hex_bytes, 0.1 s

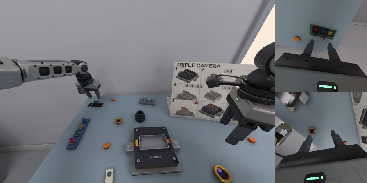R 274 243 179, 0 100 1, 45 -1 89, 64. L -271 325 479, 1 97 26, -100 0 6, 46. Base. Camera 385, 0 52 86, 100 0 0

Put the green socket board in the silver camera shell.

8008008008008008006AD800800800800800800957800800800
